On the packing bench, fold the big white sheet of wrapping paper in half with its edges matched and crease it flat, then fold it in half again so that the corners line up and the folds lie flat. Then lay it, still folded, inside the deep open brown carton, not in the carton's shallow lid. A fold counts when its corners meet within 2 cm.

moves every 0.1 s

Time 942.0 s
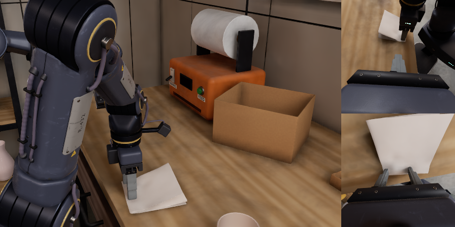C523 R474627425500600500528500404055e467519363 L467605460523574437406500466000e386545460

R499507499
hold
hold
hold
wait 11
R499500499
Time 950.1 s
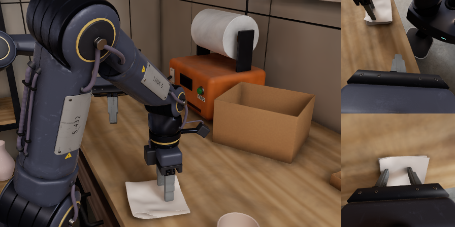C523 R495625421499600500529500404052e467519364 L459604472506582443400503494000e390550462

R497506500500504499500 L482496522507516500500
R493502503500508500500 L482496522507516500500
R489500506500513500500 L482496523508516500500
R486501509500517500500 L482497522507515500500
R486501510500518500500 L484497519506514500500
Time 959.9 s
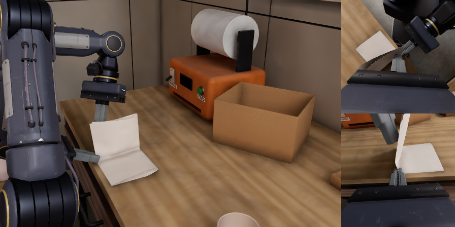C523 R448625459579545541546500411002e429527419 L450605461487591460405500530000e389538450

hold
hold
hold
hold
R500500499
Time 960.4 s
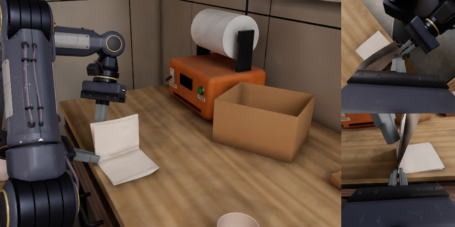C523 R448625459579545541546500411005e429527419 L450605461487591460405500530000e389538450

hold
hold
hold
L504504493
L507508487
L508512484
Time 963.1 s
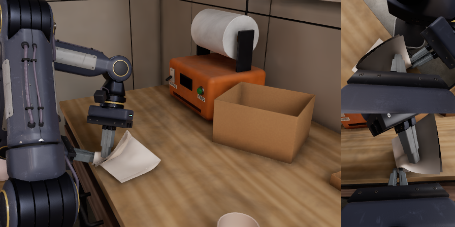C523 R448625459579545541546500411006e430527419 L455617451487591460405500530000e393540448

L494475514
L492477516
L491479518
L490482517
L491487516
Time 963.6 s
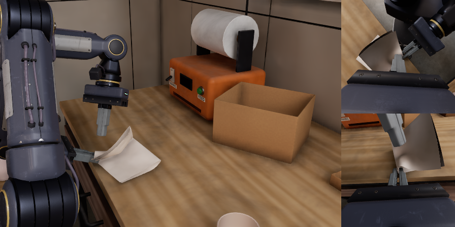C523 R448625459579545541546500411006e430527419 L452606459488591460405500530000e389539450

L493491512
hold
hold
hold
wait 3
L500500500
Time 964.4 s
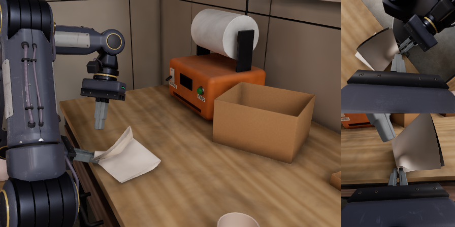C523 R448625459579545541546500411006e430527419 L450604462487591460405500530000e389539451

hold
hold
hold
R497499496500500500510
R494497493
R489496491
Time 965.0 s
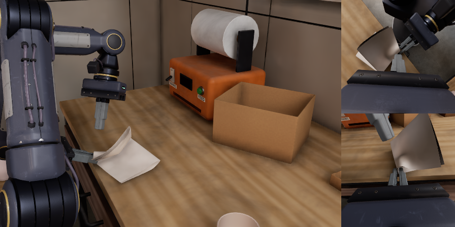C523 R447624458579545541546499411005e429526418 L450604463487591460405500530000e389539451

R486495491
R486496492
R487496493
R492498495
hold
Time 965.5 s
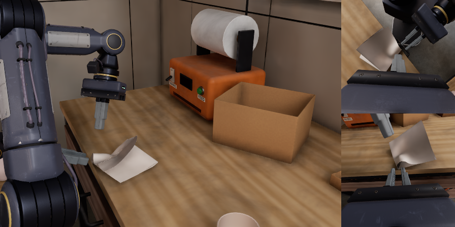C523 R441623454579545541546500411016e426526416 L450604463487591460405500530000e389539451

hold
hold
hold
hold
hold
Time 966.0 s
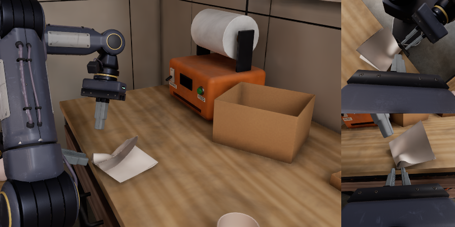C523 R441623454579545541546499411016e426526416 L450604463487591460405500530000e389539451

R500499499
hold
hold
hold
R500491498500500500484 L504500501500494500500
R500481497 L509500503500488500500
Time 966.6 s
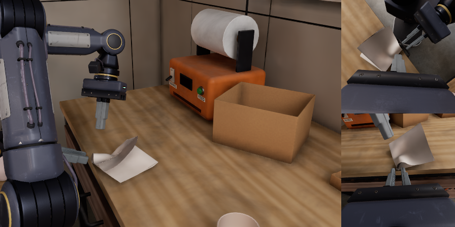C523 R441621454579545541546499411016e427525415 L451604463489591459404500528000e389539451

R504478498 L512501504500484500500
R508481499 L513501505500482500500
R514489501 L514502506500482500500
R516496502 L514503506500482500500
R515500502 L513505505500482500500
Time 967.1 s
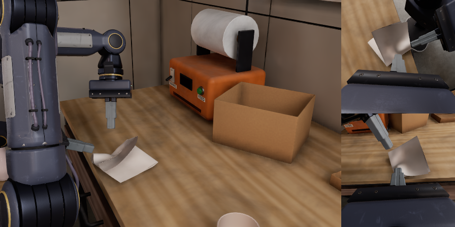C523 R447614454579545541546499411000e435521409 L459605466502590457400500495000e390541452

R513501502 L513507505501482500500
R508501501 L513511505501483500500
L513513505500484499500
L512514505500485499500
R499500499 L510513505500486500500
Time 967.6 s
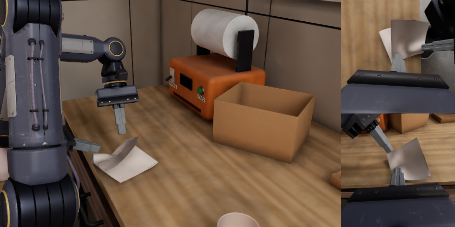C523 R450615455579545541546499411000e437521409 L465611469513591460405500468000e391542452

R499503498 L507513502500492500500
R500507497 L503514500
R501508497 L501514499
R502507496 L500513500
R502506495 L501512500
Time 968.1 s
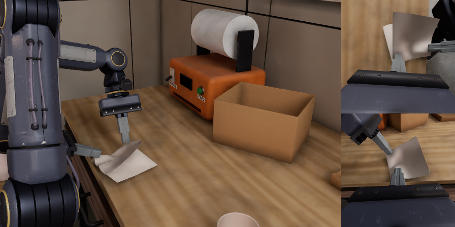C523 R451618454579545541546499411000e435522411 L467619470516590461408500462000e393544453

R502506495 L501511500
R502505496 L501510500
R502503497 L500509500
L500505500
hold
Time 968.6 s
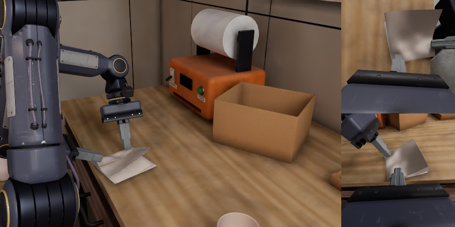C523 R452620453579545541546499411000e434523413 L468623470516591461408500462000e394546454

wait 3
R500503498 L499501499
R501505496 L500503499
R502507495 L500504498
R502507495 L500503498
R502506496
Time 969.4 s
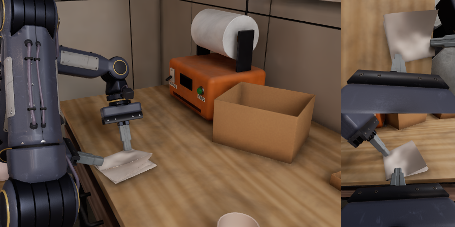C523 R453623451579545541546499411000e433524415 L468625470516591461408500462000e395547454

R501505497 L500501499
R501503497
hold
R500500499
hold
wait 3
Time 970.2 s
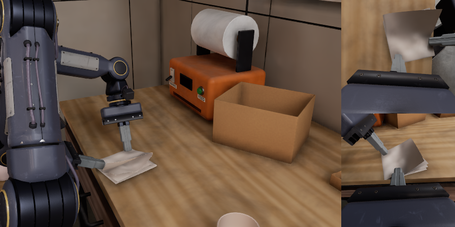C523 R454624450579545541546499411000e432524416 L468625470516591461408500462000e395547455

R503499494
R507498489
R510498485
R512499484
R512499484
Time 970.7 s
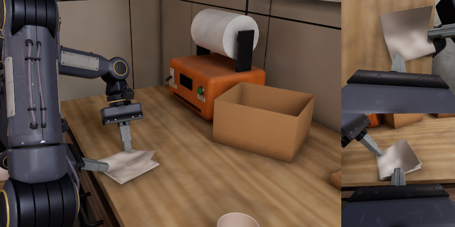C523 R457624446579545541546500411000e434523414 L468625470516591461408500462000e395547455

R512499483
R511500484
R510498486
R504490490
R497481492
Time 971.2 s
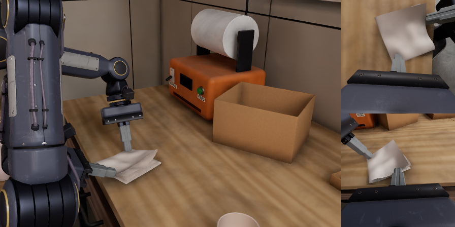C523 R463623438579545541546500411000e438521409 L468625470516590461408500462000e395547455

R489475492
R483474491 L499499499
R479475491 L498491501
R478477490 L496481502
R480480490 L492474505
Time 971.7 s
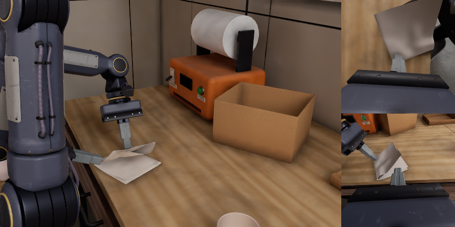C523 R455610434579546541546500411000e444516394 L467622471516591461408500462000e394546454

R483484492 L489472506
R490491496500501500500 L487472508
L486473509
L487477508
L490482505
